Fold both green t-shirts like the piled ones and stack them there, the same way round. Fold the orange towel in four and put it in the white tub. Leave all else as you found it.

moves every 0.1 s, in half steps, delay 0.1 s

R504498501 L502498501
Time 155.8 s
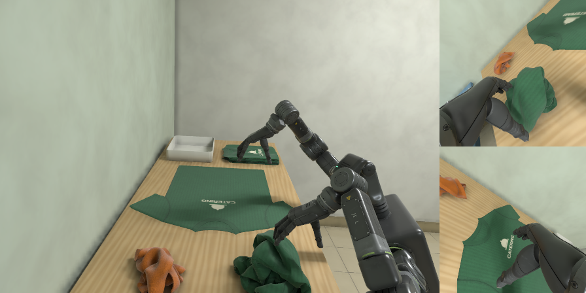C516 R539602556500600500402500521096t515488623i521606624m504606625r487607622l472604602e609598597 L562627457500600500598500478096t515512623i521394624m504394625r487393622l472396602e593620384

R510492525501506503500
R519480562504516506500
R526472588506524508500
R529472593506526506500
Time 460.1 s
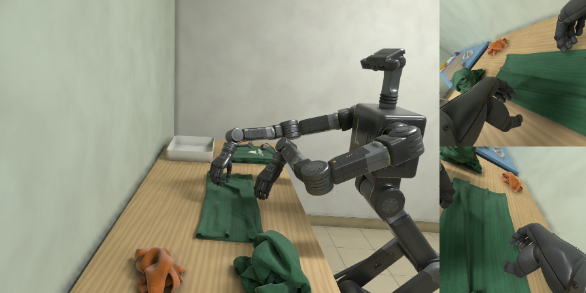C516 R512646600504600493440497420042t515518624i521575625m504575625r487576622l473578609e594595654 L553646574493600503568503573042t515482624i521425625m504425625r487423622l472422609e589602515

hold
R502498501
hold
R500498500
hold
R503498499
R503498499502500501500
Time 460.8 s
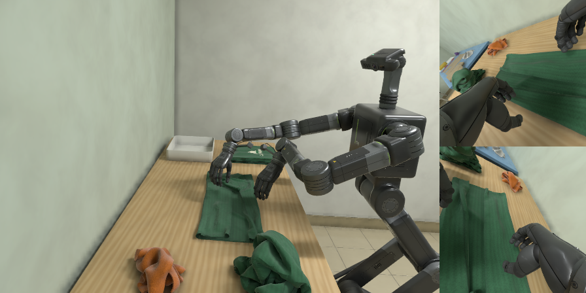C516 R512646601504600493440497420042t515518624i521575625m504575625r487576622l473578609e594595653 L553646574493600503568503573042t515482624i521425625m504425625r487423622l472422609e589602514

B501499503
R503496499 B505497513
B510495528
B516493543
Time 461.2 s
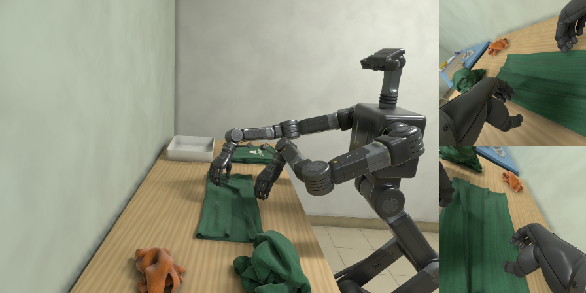C516 R511646600504600494441498420042t515518624i521575625m504575625r487576622l473578609e592594653 L552646573493600503568503574042t515482624i521425625m504425625r487423622l472422609e590602514

B521491554
B524489563
B526488569
B527487572
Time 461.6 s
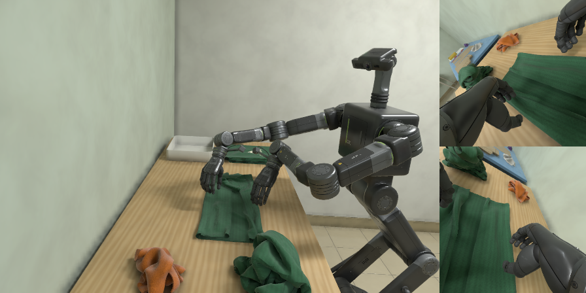C516 R501646577505600495455498411042t515518624i521575625m504575625r487576622l473578609e573594643 L546646558493600502555502584042t515482624i521425625m504425625r487423622l472422609e592602506

B527488571
B526489568
B523489562
B519491552
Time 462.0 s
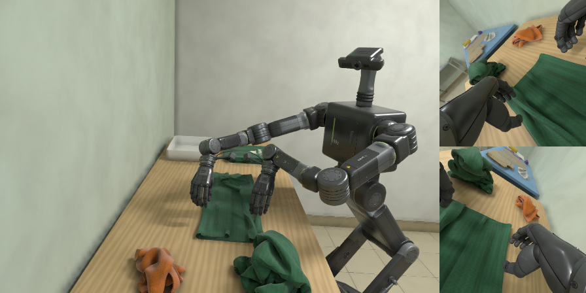C516 R494646550506600496472497404042t515518624i521575625m504575625r487576622l473578609e550594626 L542646540493600500538503593042t515482624i521425625m504425625r487423622l472422609e598602496

B515493540
B510495526
B504498512
hold
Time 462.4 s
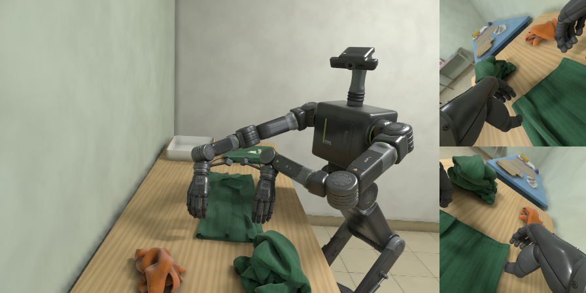C516 R492646527507600497488498401042t515518624i521575625m504575625r487576622l473578609e538594614 L541646524493600499523502597042t515482624i521425625m504425625r487423622l472422609e603602490

hold
hold
hold
hold
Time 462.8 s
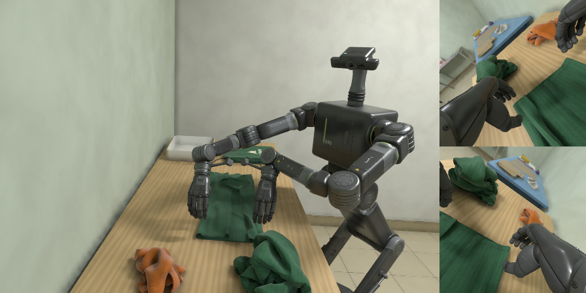C516 R493646526506600497488498401042t515518624i521575625m504575625r487576622l473578609e538594613 L542646524493600499523503597042t515482624i521425625m504425625r487423622l472422609e603602490

hold
hold
hold
hold
hold
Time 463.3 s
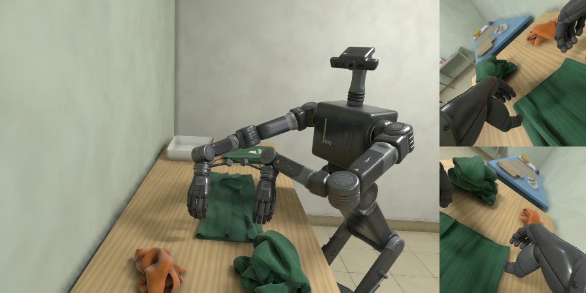C516 R493646526507600497488498401042t515518624i521575625m504575625r487576622l473578609e538594613 L541646524493600499523503597042t515482624i521425625m504425625r487423622l472422609e603602490

R503522499t500499500i500501500m500501500 L500522500i500499500e500498500
R503546497r500501500l500501500 L501546498m500499500l500499500e500500500
R503558497 L501558496e504508501
R503554497 L501554496i500499500e505518504
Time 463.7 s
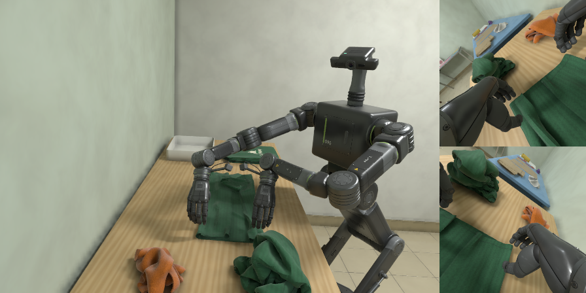C516 R493652526507600497488498401043t515518624i521576625m504576625r487577622l473578609e539596611 L541652523493600499523503597043t515482624i521424625m504424625r487423622l472421609e603602490

R503542499 L503540499e504518506
R504530501 L504530501e504514506
R502520501 L502522501
R504522501 L502520501
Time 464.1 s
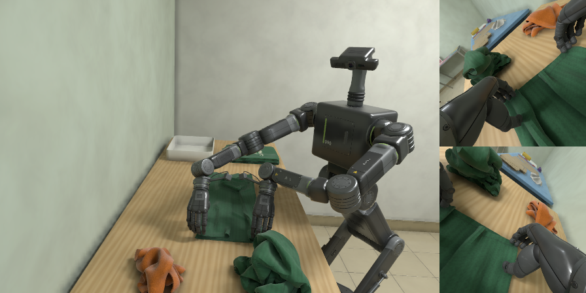C516 R493661526507600497488498401043t515517624i521576625m504576625r487577622l472579609e541600608 L541661523493600499523502597043t515482624i521424625m504424625r487423622l472421609e604605491

R504514501 L502512501t500501500
hold
L502504501
Rt500502500i501498500m500498500r500498500l500498500 Lt500498500i500502500m500502500r500502500l500502500
Rt500506500i500497500m500499500r500493500l500494500 Lt501493500i500504500r500506500l500506500
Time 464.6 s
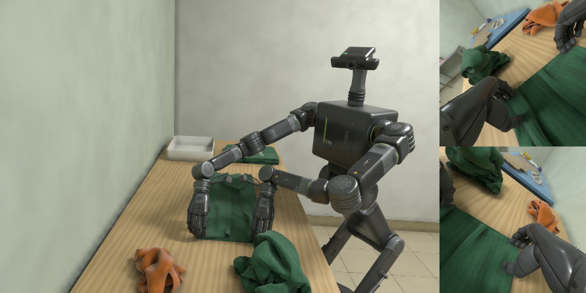C516 R493663525506600497488497401043t515517624i521576625m504576625r487577622l472579609e543600606 L541663523493600499523503597044t515482624i521424625m504424625r487423622l472421609e604606492

Rt501512498i500494499m500497499 Lt501486498i500508499m500504499
Rt501516497i500492498m500496499l500495500 Lt502480496i500510498m500505499l500505500
R502502501t501516496i500491498m500495499r500497500l500497500 Lt502481496i500510498m500506499r500503500l500504500
Rt500512498i500493499m500495500r500497500l500497500 Lt501489498m500505500r500504500l500504500
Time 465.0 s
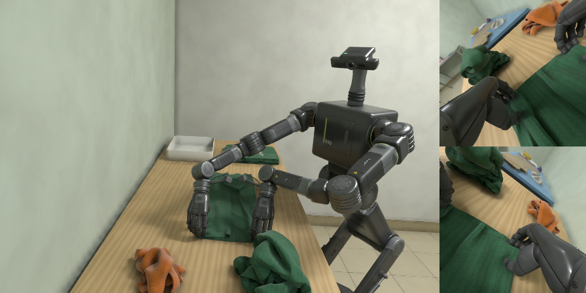C516 R493663526506600497488498401031t516526623i521571625m504573624r487571622l472573609e543600606 L541663523493600499523503597028t515472623i521431625m504427624r487429622l472427609e604606492

Rt500505499r500496500l500496500 Lt500498500i500502500m500504500r500505500l500504500
Rm500497500r500496500l500496500 Lt499503501r500504500l500504500
Rt500499500r500496500l500496500 Lt499506502i500499501m500502501r500501500l500501500
Rt500500501i500498500m500498500 Lt499511503i500497501m500500501r500498500l501498500
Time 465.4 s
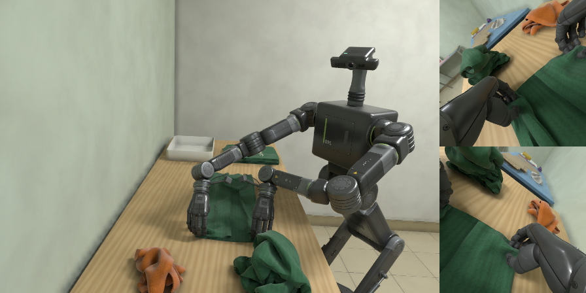C516 R493663525506600497488497401017t516535622i521565624m504569624r487567622l472569609e543601606 L541663523493600499523503597015t516463621i521436624m504431624r487434622l472432609e604606492

Rt500504500i500496500m500497500 Lt499506502m500498501r500501500l501501500
Rt500509498i500495499m500496500l500499500 Lt500498500i500501500m500500501r500502500l500502500
Rt501516494i500490498m500494499r500498500l500498500 Lt501488497i500506499m500502500
Rt501513495i500492498m500494499r500497500l500497500 Lt501481494i500510498m500505499
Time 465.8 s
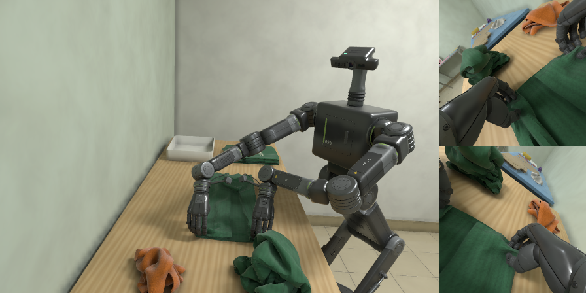C516 R493663525506600496488497401013t516536622i521563624m504566624r487564622l472566609e543601606 L541663523493600499523503597022t516469623i521434625m504431624r487434622l473432609e604606492

Rt500506498i500495499r500496500l500496500 Lr500501500l500502500
Rt500502500m500497500 Lt501487495i499507498m500505499r500502500
Lt501492497i499506498m500504499r500503500l500503500
Rt500506499i500494499m500497500r500498500l500498500 Lt501489495i499508497m500505499
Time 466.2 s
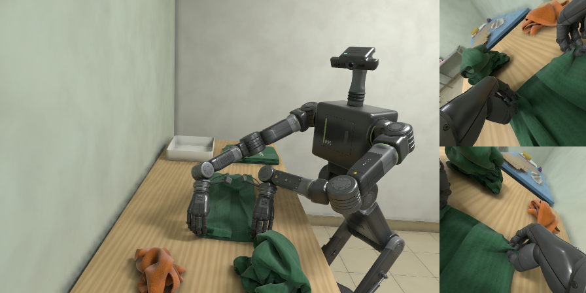C516 R493663525506600497488497401004t516542620i521559624m504562624r487560622l472562609e543601606 L541663523493600499523503597003t516455620i521440624m504435624r487436622l472435609e604606492

Rt501512496i499491498m500495499 Lt502486494i500511497m500505499r500502500l500502500
Rt501516493i499489496m500494498 Lt503482491i500513495m500506499r500502500
Rt502521489i499485494m500492497r500498500l500498500 Lt503478488i500516494m500506498l500502500
Rt503523488i499483494m500492497r500498500 Lt503477488i499517494m501507498r500502500l500502500
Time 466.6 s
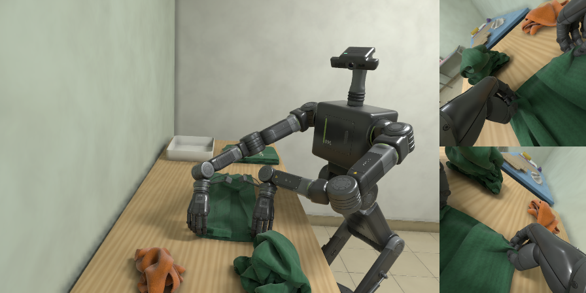C516 R493663525506600496488497401002t516543621i520559624m504560624r487558622l472560609e543601606 L541663523493600499523503597000t517454620i521440624m504439623r487439622l472437609e604606492

Rt503525487i500482493m500491497l501498500 Lt503477487i499518493r500502500
Rt503525486r500498500 Lt503477487r500502500l500502500
Rt503526486i500480492m501491497r500498500l500498500 Lt503476487i499520493m500507498r500502500
Rt503527485m501491496r500498500l500498500 Lt503476486l501502500
Rl500498500 Li498520492r500502500
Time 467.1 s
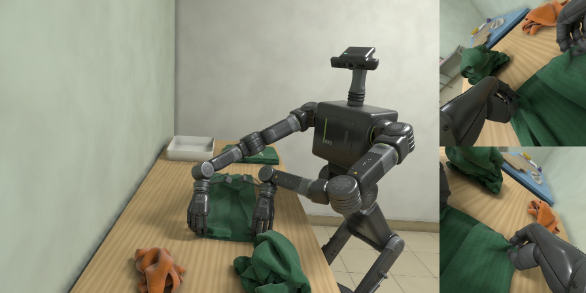C516 R493663525506600496488497401000t518544621i524559625m504559624r487556622l473558609e543601606 L541663523493600499523503597000t517454620i522439625m505440624r487442622l472440609e604606492

Rm500490496r500498500l500498500 Lt502474485i497520491m500509497r500502500l500502500
Ri494479491
hold
Rt502527485m500490496 Li497521491r500501500l500501500
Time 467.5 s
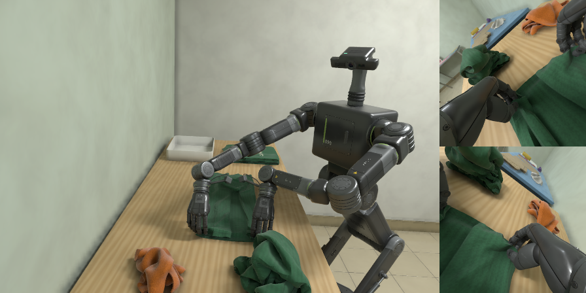C516 R493663525506600496488497401000t517545621i521560625m504558624r487553622l472555609e543600606 L541663523493600499523503597000t517454620i523440625m504440624r487444622l472442609e604606492

Ri501477491
Rl500499500 Lt503474485
Rt505527485m501490496r500499500
hold
R502496507t504528485i501476490l500499500 L502494505
R502484513 L502482511
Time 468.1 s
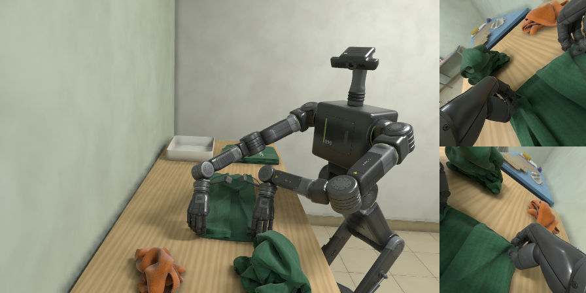C516 R493663525506600496488497401000t515545621i518560626m503557625r487553622l472554609e543600606 L541663523493600499523503597000t517454621i522440625m504440624r487445622l472443609e604606492

R502472520t504528484m501490495r500499500 L502472518
R501464522t503528483m501490495l500499500 L503466520
R502458530t503528484r500499500 L502462530e480478510
R504450544 L502454543502502501500e468456512
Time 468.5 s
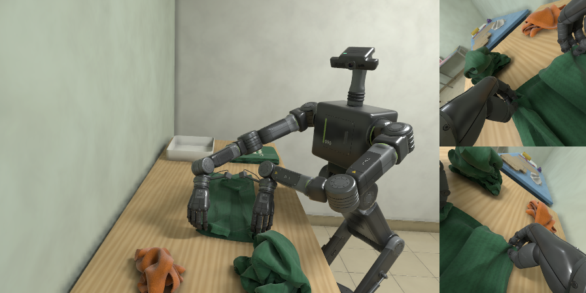C516 R493659529506600497488498401000t516546621i524559626m503556625r487552622l472554609e540600612 L541659526493600499523502597000t517453621i522440625m504441624r487445622l472443609e603605493

R502446554 L503446552504504499500e462442517
R503444558m502489495r500499500 L504442556505504498500e461436520
R504444556l501499500 L504444556503504497500e464436523
R504444556i495477490 L504446556503506497500e465432528
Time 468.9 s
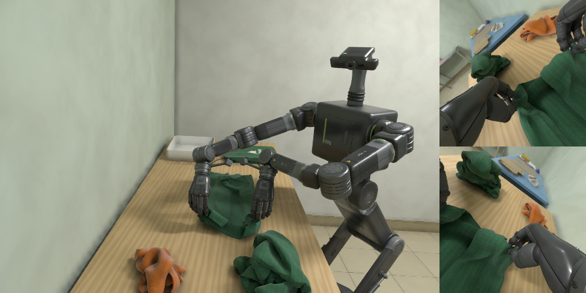C516 R493648539506600497488497401000t516547621i524558626m503556625r487551622l472553609e536598627 L542648536493600502524500597000t517453621i522440625m504441624r487445622l472443609e596594496

R504442556m500489495 L502444554505506498500e469428529
R504446554 L503444552505504498500e472428531
R502444554t504528484 L504444554505504498500e478440533
R504444554m501488495r500499500 L504446554505506498500e481458536
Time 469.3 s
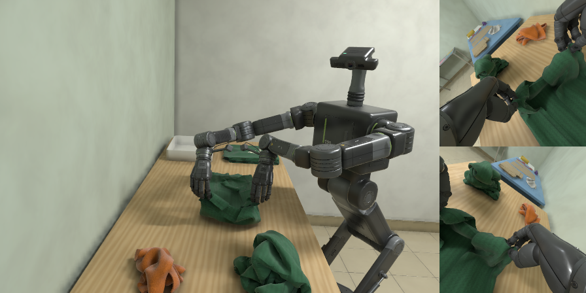C516 R493637551506600497488497401000t516547621i527555626m504557625r487550622l473552609e535594640 L542637548495600504528497596000t517453621i522440625m504441624r487445622l472443609e589580502

R504444556 L504444554504506499500e482470538
R504446554l500499500 L504446554504504499500e484470539
R504444554 L504444554505504498500e486456540
R504442554 L503444552505504498500e491442539
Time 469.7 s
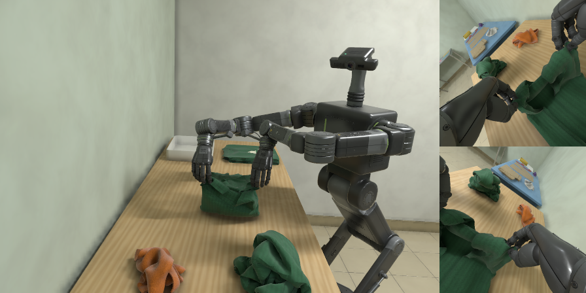C516 R494626563506600497488497401000t516548621i527555626m504557626r487550622l473552609e535590651 L542626560496600508531494595000t517453621i522440625m504441624r487445622l472443609e586572510

R504444554 L502444554505506498500e493436544
R502444554 L504444554504506499500e494444547
R504450556e503488522 L504450556504506499500e498444548
R503454558e511482542 L504456556507504498500e498450548
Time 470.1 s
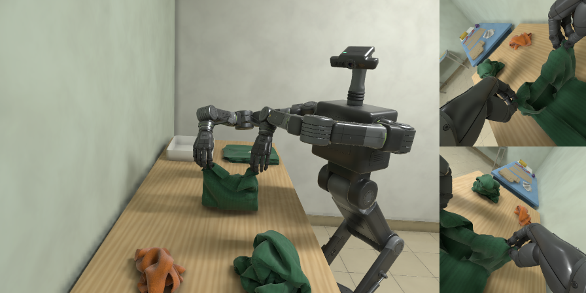C516 R494615575506600496488497401000t516548621i527555626m505557626r487549622l473551609e537585660 L543614572498599511535490593000t517453621i522440625m504441624r487445622l472443609e584559519

R505458559 L501458558507504498500e503448552
R504462561 L503462558508504496500e504462550
R503464546 L503466546505504498500e502476543
R503482522 L505484523e501494522
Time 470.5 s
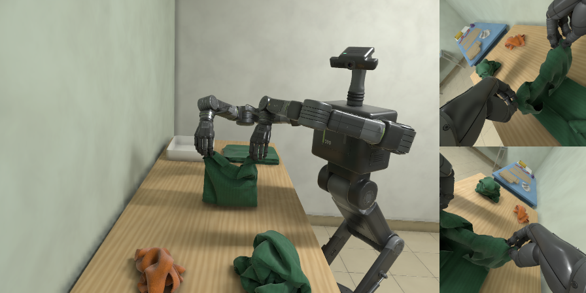C516 R494606587506600496488497401000t516548621i527555626m505557626r487549622l473551609e539581669 L543606585501599515537486592000t517453621i522440625m504441624r487445622l472443609e584549529

Le499500508
L501498496502500501500
hold
hold
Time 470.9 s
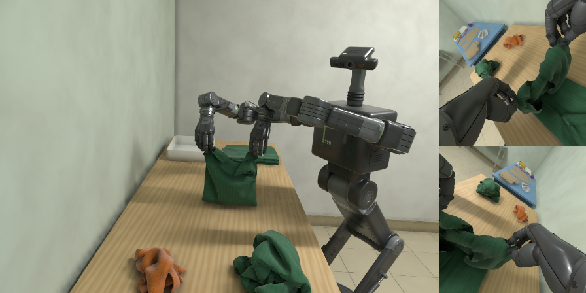C516 R494604590506600497488497401000t516548621i527555626m505557626r487549622l473551609e540580670 L543604588501599516538484591000t517453621i522440625m504441624r487445622l472443609e585548531

hold
L506498500
hold
hold
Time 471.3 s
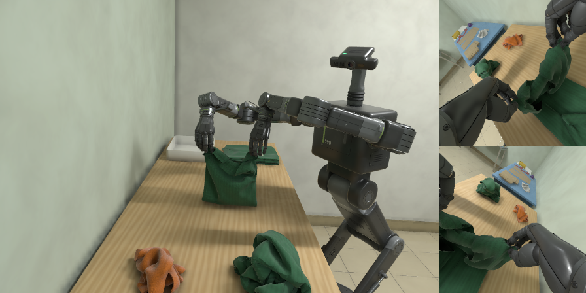C516 R494604590507600497488497401000t516548621i527555626m505557626r487549622l473551609e540580670 L543604588501599517538484591000t517453621i522440625m504441624r487445622l472443609e584548531

L503496497
R504496499
hold
hold
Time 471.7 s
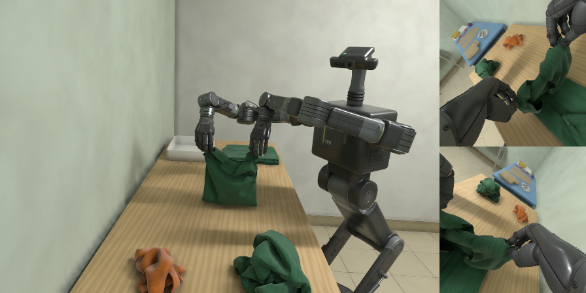C516 R494604590507600497488498401000t516548621i527555626m505557626r487549622l473551609e540580670 L543604588501599517538484591000t517453621i522440625m504441624r487445622l472443609e585548531

hold
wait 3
R494496500 L504498499
R485496499 L506496500
R479494499
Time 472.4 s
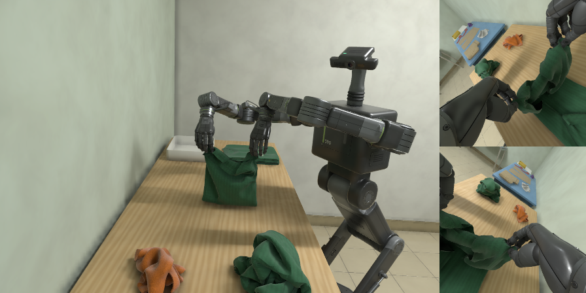C516 R494604590507600497488498401000t516548621i527555626m505557626r487549622l473551609e540580670 L543604588501599517538484591000t517453621i522440625m504441624r487445622l472443609e585548531

R479494499 L505494498e502490507
R481494500 L507496498e506478506
R480494502 L507496498e506478506
R480494502 L507494498e502490505
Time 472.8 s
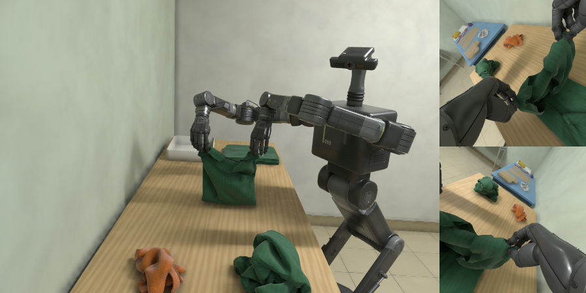C516 R489604590507600497488497401000t516548621i527555626m505557626r487549622l473551609e538580667 L544604588501599517538484591000t517453621i522440625m504441624r487445622l472443609e585546531

R483496500
R490496499
R496496499
hold
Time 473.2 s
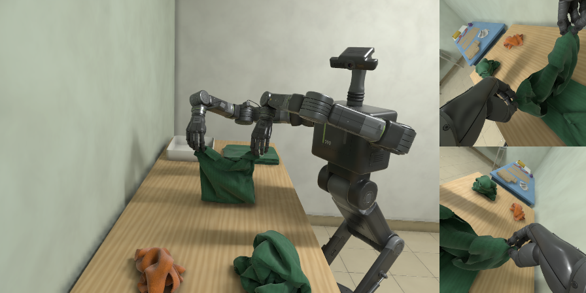C516 R485603591507600497488498401000t516548621i527555626m505557626r487549622l473551609e537579664 L544603588501599517538484591000t517453621i522440625m504441624r487445622l472443609e586544531

hold
hold
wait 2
R503496497 L503498497
hold
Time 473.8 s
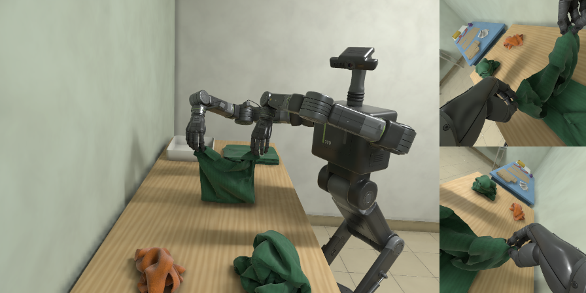C516 R485603591507600497488498401000t516548621i527555626m505557626r487549622l473551609e537579664 L544603588501599517538484591000t517453621i522440625m504441624r487445622l472443609e586544531

hold
hold
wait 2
R500512481501500503500 L517512481497498501500
R499528461501500504500 L530528462495496502500
